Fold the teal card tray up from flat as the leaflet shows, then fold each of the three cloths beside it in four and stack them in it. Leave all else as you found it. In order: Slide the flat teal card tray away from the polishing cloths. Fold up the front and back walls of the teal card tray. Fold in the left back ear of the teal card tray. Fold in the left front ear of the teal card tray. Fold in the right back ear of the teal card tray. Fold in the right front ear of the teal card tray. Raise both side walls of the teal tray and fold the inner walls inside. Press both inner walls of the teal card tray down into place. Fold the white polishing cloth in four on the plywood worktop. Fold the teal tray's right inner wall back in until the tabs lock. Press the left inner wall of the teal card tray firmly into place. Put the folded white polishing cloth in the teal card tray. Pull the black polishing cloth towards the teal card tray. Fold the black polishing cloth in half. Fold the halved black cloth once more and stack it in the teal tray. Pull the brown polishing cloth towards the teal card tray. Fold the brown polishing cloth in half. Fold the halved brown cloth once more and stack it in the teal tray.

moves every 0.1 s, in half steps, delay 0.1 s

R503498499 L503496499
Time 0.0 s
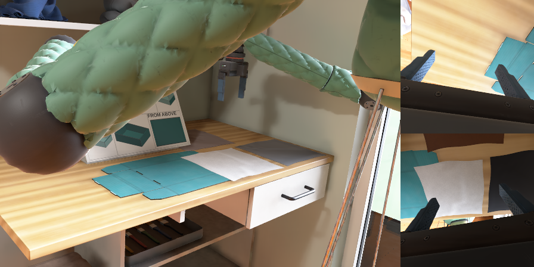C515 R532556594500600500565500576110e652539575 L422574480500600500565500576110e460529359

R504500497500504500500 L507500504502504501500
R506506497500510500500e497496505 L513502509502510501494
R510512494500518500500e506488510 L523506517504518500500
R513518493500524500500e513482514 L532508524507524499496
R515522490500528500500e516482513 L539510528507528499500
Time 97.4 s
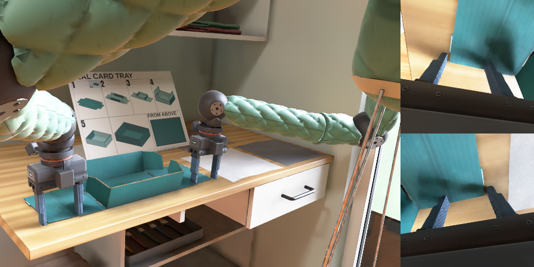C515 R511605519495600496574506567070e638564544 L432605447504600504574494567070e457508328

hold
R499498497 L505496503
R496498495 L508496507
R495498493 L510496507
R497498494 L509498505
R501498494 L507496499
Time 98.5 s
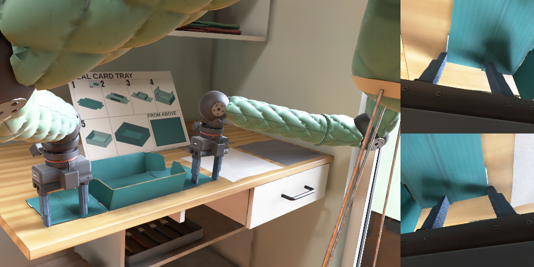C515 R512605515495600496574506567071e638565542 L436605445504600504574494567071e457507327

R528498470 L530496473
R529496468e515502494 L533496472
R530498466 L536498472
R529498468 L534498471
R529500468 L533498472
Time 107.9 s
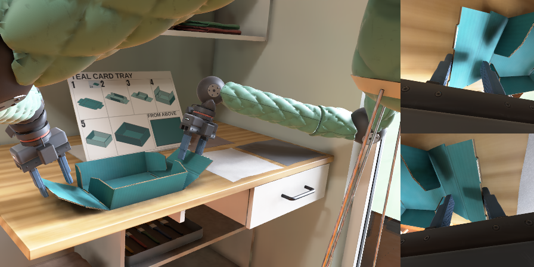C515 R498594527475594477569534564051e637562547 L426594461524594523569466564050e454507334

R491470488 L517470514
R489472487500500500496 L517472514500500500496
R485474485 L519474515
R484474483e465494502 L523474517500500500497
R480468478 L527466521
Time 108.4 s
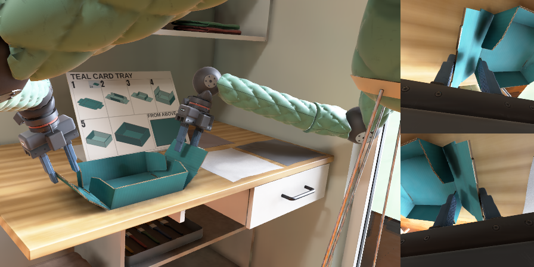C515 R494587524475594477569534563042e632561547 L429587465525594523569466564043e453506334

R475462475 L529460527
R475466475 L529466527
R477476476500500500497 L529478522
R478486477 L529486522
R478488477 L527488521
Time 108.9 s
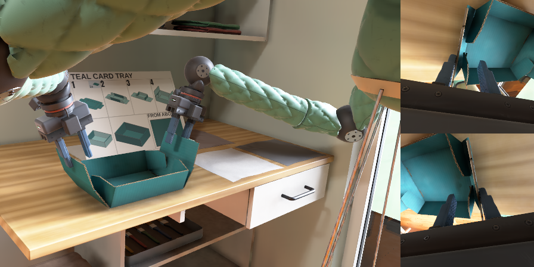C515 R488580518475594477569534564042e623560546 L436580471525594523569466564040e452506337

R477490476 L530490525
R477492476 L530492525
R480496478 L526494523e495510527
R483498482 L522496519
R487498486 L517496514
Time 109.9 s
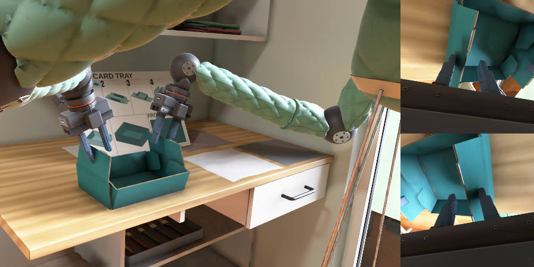C515 R479578509475594478569534564040e613561541 L445578479525594523569466564040e451509343

R497500496499500502497 L513500509500500500496
R491502491 L522502519
R491504488 L525504520
R491506488 L522504519
R491508488 L521508516
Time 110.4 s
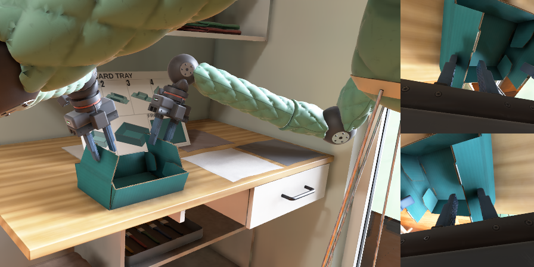C515 R477579508475594477569534564037e611561540 L448579482525594523569466564036e452511345

R491510488 L519510515
R491512488 L518512512
R490514490 L517514511
R491516491 L515514510
R495514493 L511512508
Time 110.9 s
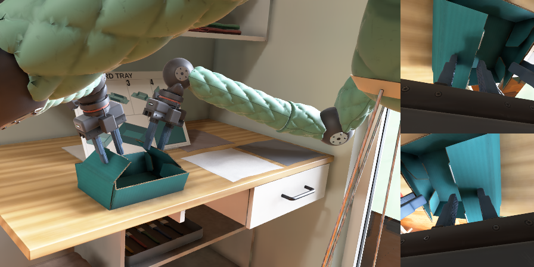C515 R474582505475594477569534564037e609562538 L452582485525594523569466564036e452513348

R496512495 L511510506
R497508496 L509506505
L505504503
hold
hold
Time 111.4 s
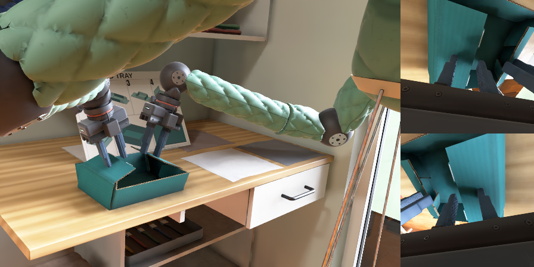C515 R472584504475594477569534564036e608562537 L454584487525594523569466564036e453515350

hold
R505502503496500503500 L499498497504500497500
R510500507494500506497 L497498494506500494497
R513500509493500510500 L493498492509500491500
R514502512493500510488 L490500490509500491489
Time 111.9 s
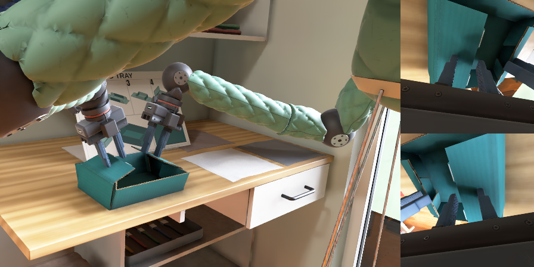C515 R473584505472593475568538563036e609563537 L453584486528593525568463563035e453515348

R516504513494500506500 L489504487506500494500
R517510514496500503482 L489504487502500496488
R515512510 L489508487500500500500
R513516509501502498481 L490506490499500502500
R510516507507502492500 L493506492493500508500
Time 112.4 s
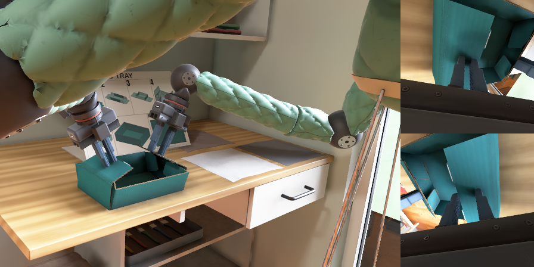C515 R476584507469591472567542562016e615564538 L450585483531591529567458561011e454515345

R507508504512500486500 L496506495485500515500
R504506502517500482500 L498506499482498520500
R504504502519500481500 L500504500481498522503
R504504500519500481500 L501502498482500520503e487496536
R504502500518500480500 L503500499483500518497
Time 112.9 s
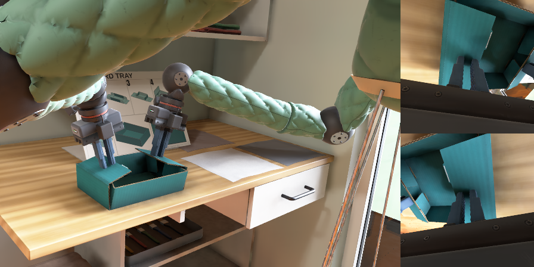C515 R477586508481597484571525566011e609561539 L449586483518597517571476566014e452514348

R504500500514500483500 L503500499484500516500
R504498500514500487500 L503498499485500515500
R504498500509500491500
L501498498497500505500
hold
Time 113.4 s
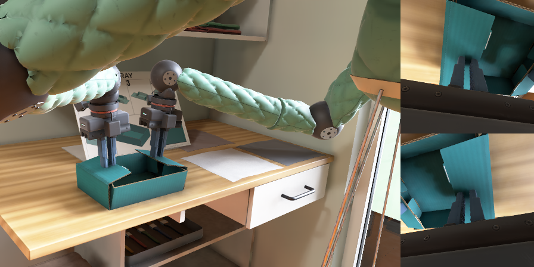C515 R477586508493600494573509567010e601558540 L449586483507600506573491567011e450513354

R504500502
hold
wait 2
R510502507500500500518 L495500493500500500517
R516502513500500500537 L489502487500500500536
R521504516 L486504483
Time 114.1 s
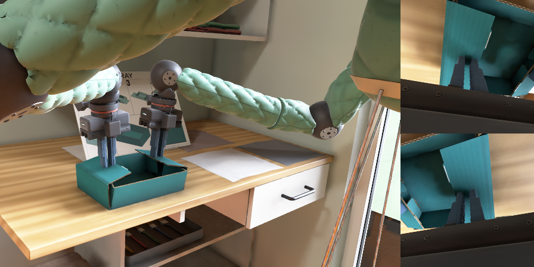C515 R477586509493600494573509568011e602558541 L448586482506600507573491567011e450512353

R521506516501500498540e509494514 L486504483498500499538
R517504514500500500528 L487502486
R514504512498500504500 L491502491503500499500
R508508507494502506500 L496508495507500495500
R505512503493502510500 L499512497509500491500
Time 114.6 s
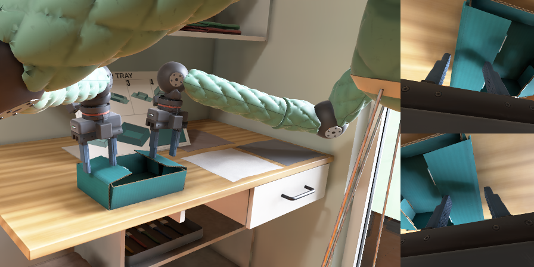C515 R481587512491599493573511567060e607558543 L445587479508599508573489567059e451511350

R502514501493500510500 L501514498507500490500
R502516501491500509497 L503516499507500490497
R502518501492500507500 L502516501507500492500
R502518501493500508495 L503516499506500494500
R502516501494500506500 L504514502505500496496
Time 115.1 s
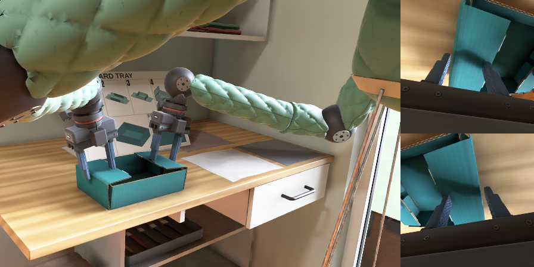C515 R481590512484598485572522566059e612561542 L445590479516598515572478566059e452513348

R502512501 L504510500504500497500
R504508502 L504504502
R504506500 L503502499
hold
R504504500500500500500
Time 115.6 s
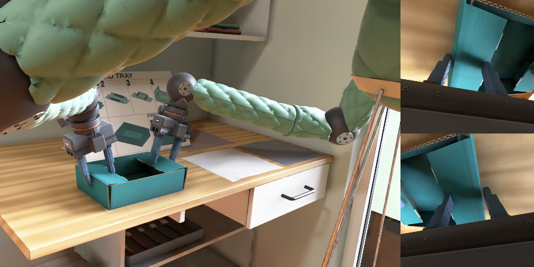C515 R481593511481597482571526565056e614562541 L445593479519597518572474565055e453514347

hold
hold
hold
R503506499 L504502502
R503510499503500499497 L504506502500500500497
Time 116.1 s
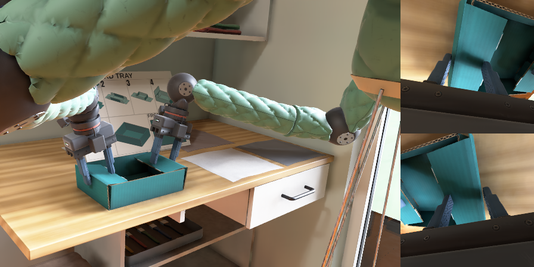C515 R480593511480596482571527565055e615562541 L445594479519597518571474565055e453514347

R503512499504500497500 L504506502499500502500
R504510502503500495500 L503506499496500503495
R505510503503500495496 L501506498495500504500
R505512503505500496494 L503508499495500504496
R505512503506500494500 L503508499495500504500
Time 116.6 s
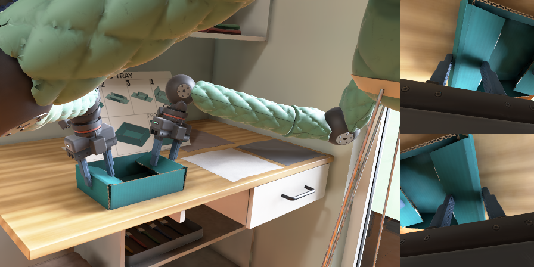C515 R480595511482597483571525566050e614562540 L445595479517597516572477566049e453515348

R505512503506500494497 L503508499495500504496
R505510503 L501508498
R505508503
hold
hold
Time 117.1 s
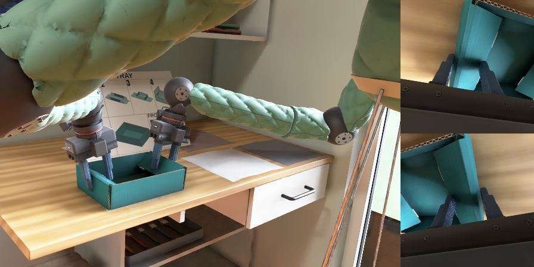C515 R481597511484598485572522566047e613562540 L445597479515598514572479566045e453515349

hold
R505504503504500497496 L503504499499500502497
R505506503505500496491 L501506498498500504500
R505508503506500494500 L501508498494500506500
R507508504506502494487 L499508497493500508489
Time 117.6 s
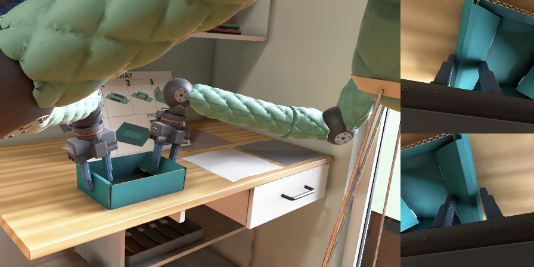C515 R481598512486598488572518567038e612561540 L445598479513598513573482566043e453516349

R507508504507502492500 L499506497493500508500
R507506504507500492492 L499506497493500508490
R505504503508498493495 L499506497493500508500
R505504503506500494495 L500504500493500508497
R505504503505500496500 L501506498494500506500
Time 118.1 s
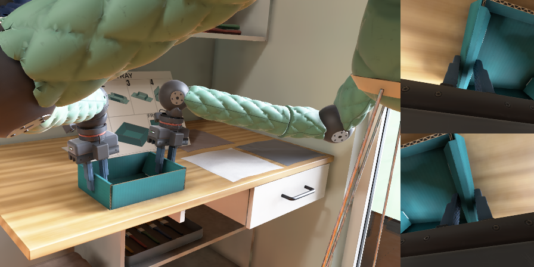C515 R482600513493600494573509567028e609560541 L444599478506600507573491567024e453516352

R505504503505500496492 L501506498495500504494
R505502503 L499504497496500503496
R505502503502500496496 L497504496496500503494
R505502503505500496500 L497504496495500504500e496500516
R505502503505500496500 L497504496494500506500e496500516
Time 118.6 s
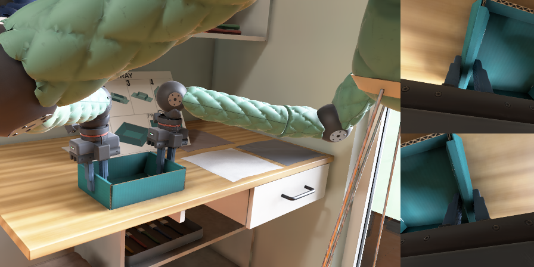C515 R482600513495600496574506567021e608560541 L444600478505600504574494567022e453516353

Le498502512
hold
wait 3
R507500504502500496505 L497502496
R507500504502500496490 L496500495498500504490
R507498504502500496500 L497498494495500504500
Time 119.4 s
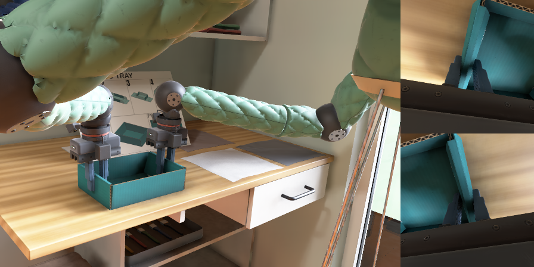C515 R482600513497600498574504568021e607559541 L444600478503600503574496567022e452515354

R509498505504500497500 L495498493
R510498507505500496500 L495498493495500504500
R510498507
R510498507505500496500 L493498492494500506500
R510498507505500496490
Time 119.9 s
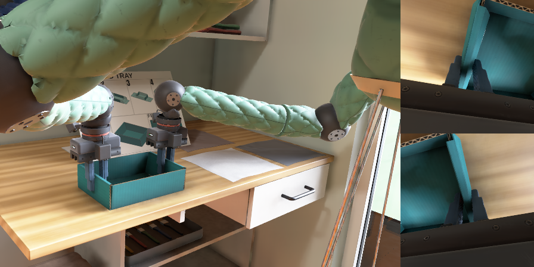C515 R483600513498600499574503568017e607559541 L444600477503600502574497567021e452515354

hold
hold
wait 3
R506500506501500498496
hold
hold
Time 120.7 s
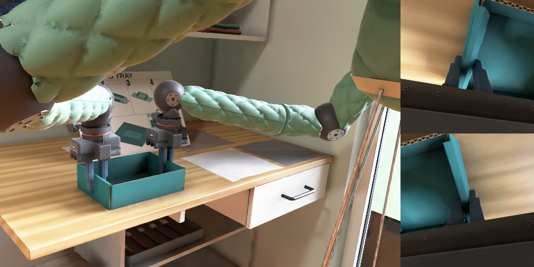C515 R483600513499600500574501568009e606559541 L444600477502600502574498567021e452515354

hold
hold
R506500506500500500504
L496498495498498504500
L496498495503498499500
L495496497506500494500
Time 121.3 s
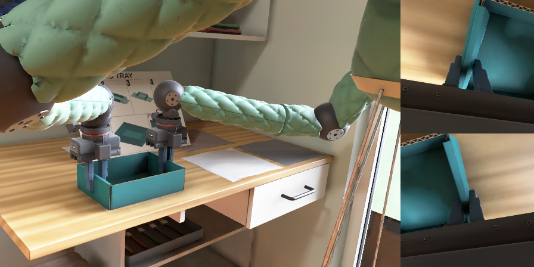C515 R483600513499600500574500568009e606559541 L443600477503600503574496568020e452515353

L496496498508500493500
L497496496508498493490
L499494497509498491491
L499494497509500491491
L499494497509500491492
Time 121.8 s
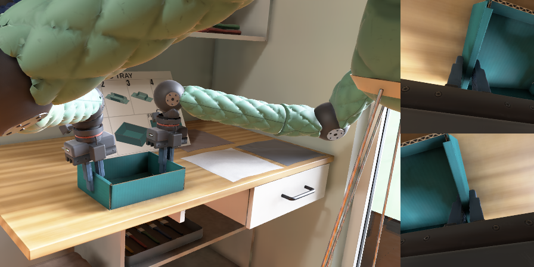C515 R483600514499600500574500568009e606559541 L443599477511599510573485567015e453515350

L499496497507500492500
L498494499506500494500
L498494499505500496500
hold
hold
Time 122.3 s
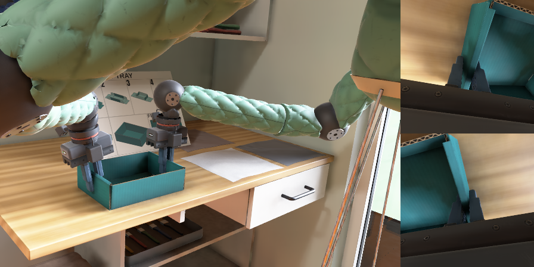C515 R483600514500600500574500568009e606559541 L443599477515598514572480566016e453515348

hold
L499494497499500502500
L497494496494500506500
L497494496493500508500
L496494498493500510500
L497494496489500512500
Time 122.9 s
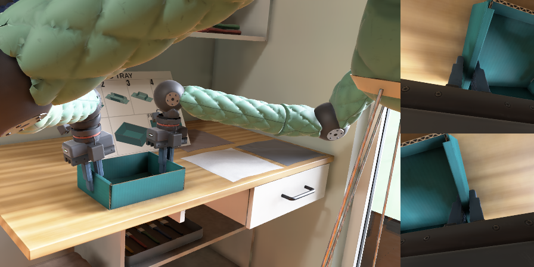C515 R483600514499600500574501568009e606559541 L443599477511599510573485567015e453515349

L497496496489500512500
L497496496490500510500
L497498496493500510500
L497498496493500508500
L497498496494500506500
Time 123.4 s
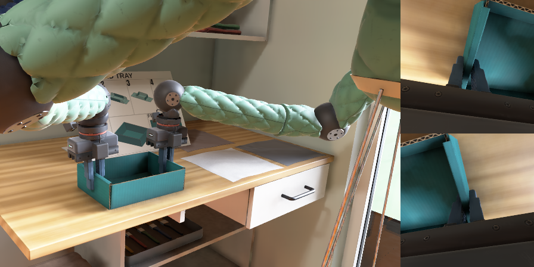C515 R483600514499600500574500568009e606559541 L443599477503600503574495567015e452515352

hold
hold
L499496497498500504509
L502496501498500504510
L504498502495500504500
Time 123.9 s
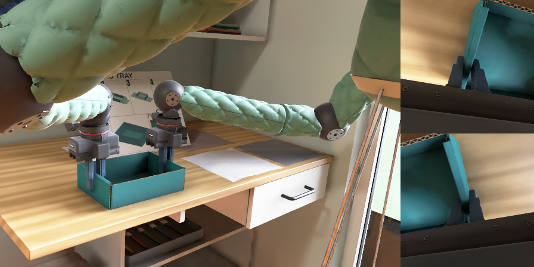C515 R483600514500600500574500568009e606559541 L443599477502600502574498567023e452515353

L507500504
L505504503497500505500
L504510502497500505500
L502514501495500504500
L502516501496500503503e498506520
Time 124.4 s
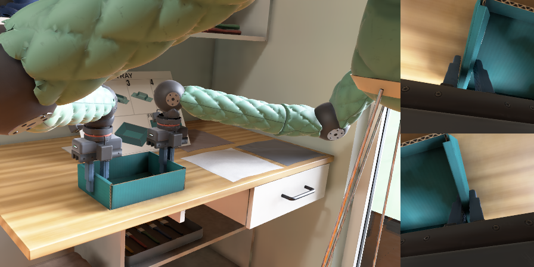C515 R483600514500600500574500568009e606559541 L443601477498600499574502567025e452516355

L503514499
L501510498499500502494
hold
L499500497499500502482
L497498496500500500500
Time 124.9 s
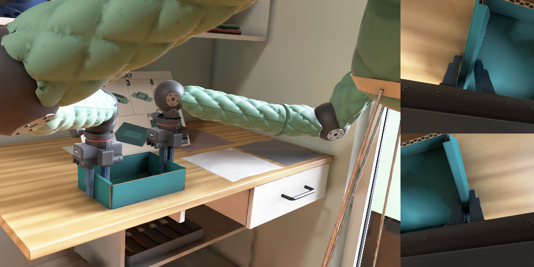C515 R483600514500600500574500568009e606559541 L444604478498600498574503567021e452517357

L497498496503500499491
L498498495504500497492
L498498495504500497500
L499498497504500497497
L499498497505500496500
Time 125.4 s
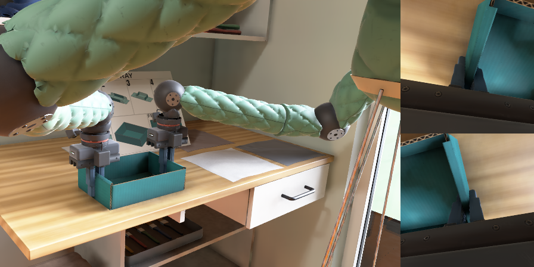C515 R483600514500600500574500568009e606559541 L443604477501600501574498567009e452516354

L499498497505500496496
L499498497505500496500
hold
hold
R504502502 L501498498500500500500
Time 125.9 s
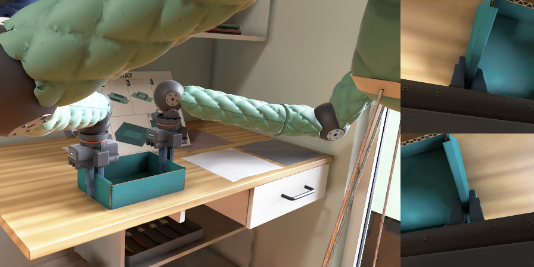C515 R483600514500600500574500568009e606559541 L443604477502600502574497567009e453516354

L503500499495500504500
R504504502501500498500 L504502502
L504504502499500502500
R503506499 L504504500499500502500
R503506499500500500510 L504504500499500502510
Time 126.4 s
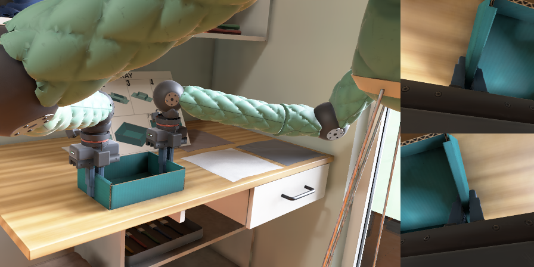C515 R483600514500600501574500568009e606559541 L442604476499600500574500567009e452517355

R503504499500500500503 L504504500500500500503
R503500499499500502505 L504502500501500498510
R503492499 L502490501
R504490500500500500516 L503488499500500500516
L504488500
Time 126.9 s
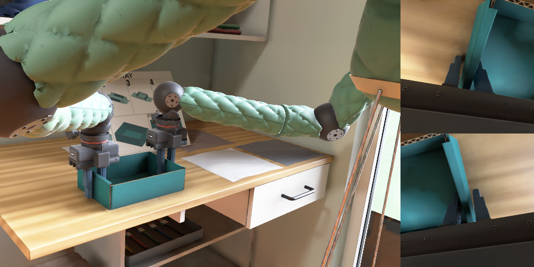C515 R483600514500600500574500568028e606559541 L442604477500600500574500567028e452517355

R503492499
L502494501
hold
hold
hold
R502490501 L503488499
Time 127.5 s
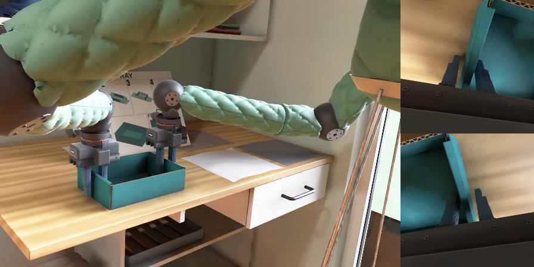C515 R483600514500600500574500568028e606559541 L442603477500600500574500567028e452516355

R503482499 L503478499
R503474499 L503468499
R503470499 L504462500
R502464501 L504456502
R502460501500500500493e484488509 L502452501500500500496
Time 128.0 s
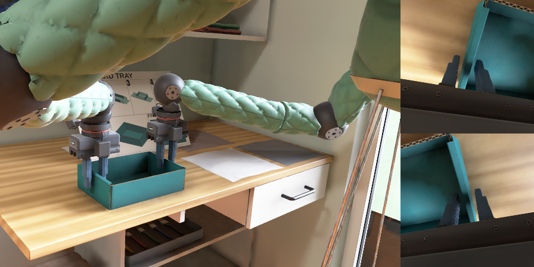C515 R483594514500600500574500568028e605558542 L443597477500600500574500567028e451514354

R502458501e483486511 L503452499
R503462499500500500480 L504456500500500500481
R502478496 L505470503
R499492497500500500494 L505482503500500500492
R499502497 L507496504
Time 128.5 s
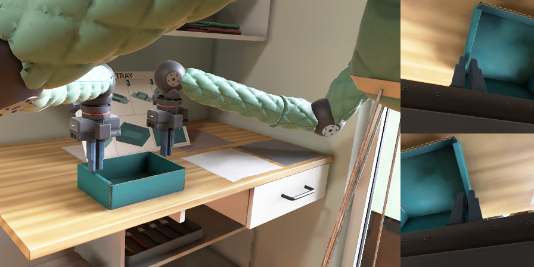C515 R483587513500600500574500568000e603556544 L443587477500600500574500568000e450511352

L505500503
R501500498
R503498499
hold
hold
R497502496 L509502505
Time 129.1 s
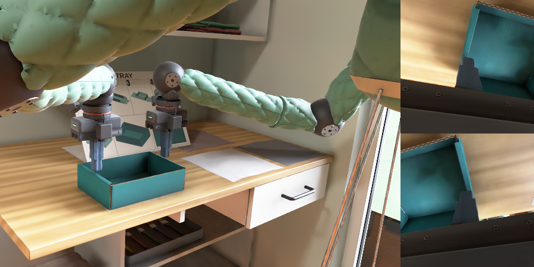C515 R482587513500600500574500568000e603556543 L443587477500600500574500568000e450511353

R493506492 L513506509
R495508493 L510508507
R499506497 L504506502
R503506499 L502506501
R503506499 L504504500e498500512
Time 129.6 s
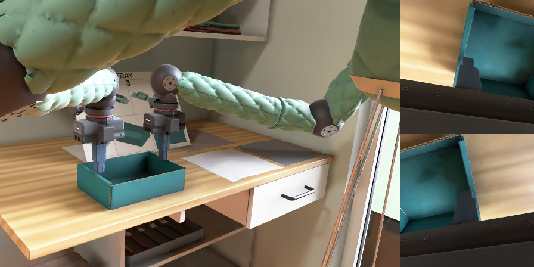C515 R481589512500600500574500568000e602557542 L445589479500600500574500568000e450512354

R504508500 L503504499
R504508502 L502506501
R504508502
R504510502 L502506501
hold
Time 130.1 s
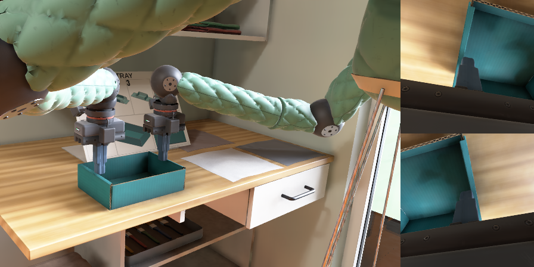C515 R481590512500600501574500568000e602557542 L445590479500600500574500567000e450512355

hold
hold
R504494502 L501486498
R504476502500500500510 L504466500500500500510
R506456506499500502507 L520448502500500500508
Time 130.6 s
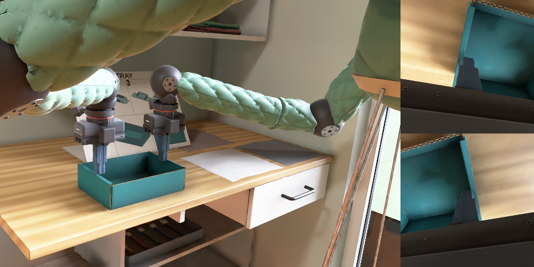C515 R481589512500600500574500568000e601557542 L445589479500600500574500567000e450512355

R510444510499500502511 L545442501502500501514
R522456535 L573456503
R528478561500502500512 L594476507500502500513
R533492577 L605488511
R533498577500500500504e530484541 L605490516498502499505e505524532
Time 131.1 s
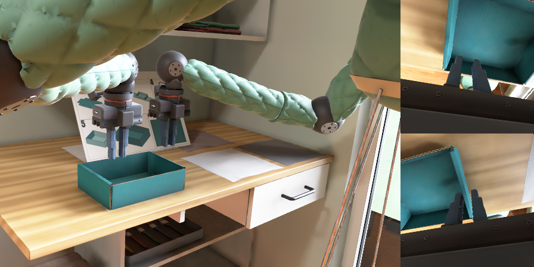C515 R484580519500600500574500567016e605555547 L458579480500600501574500567019e450511354

R533498574500500500500e530482541 L601492518
R533496577500502500505 L603494524500500500506
R534496575 L600496529
R535496574500500500505 L597496539500500500503
R538496573 L591498549
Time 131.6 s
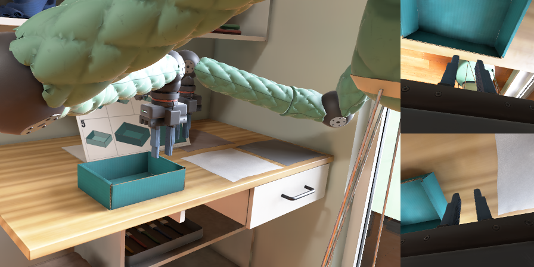C515 R493580539500600500575500567025e615551557 L485578485500600500574500567030e452519364

R538498573502500501504 L588500556
R540500574 L587504563e520536593
R539504571500500500504 L582504563500500500504
R542510570 L581506564
R541514568500502500504 L583508565500500500503
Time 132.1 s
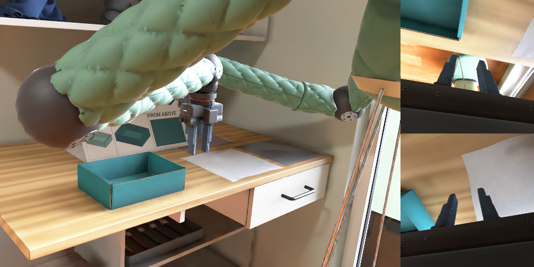C515 R503581561500600500574500567038e630546566 L510579502500600500575500567037e460532390

R540520565 L578510565
R540524565500500500503 L578512565
R537532561 L574514565e541524588
R534538555 L573516567502500501505e541518588
R526544544 L571518570
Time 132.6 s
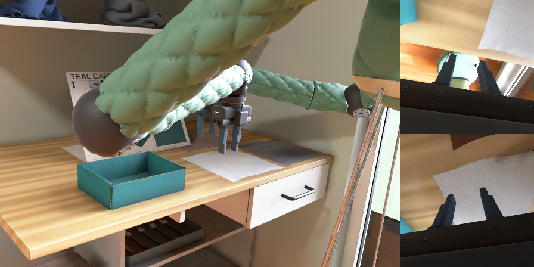C515 R514588578499600500575501566045e641544570 L530582520500600499574501567045e471540413

R521544529 L568520568
R513538518e502500501 L565528569
R507526508 L561538565
R504512502 L550546554
R501502498 L540546544
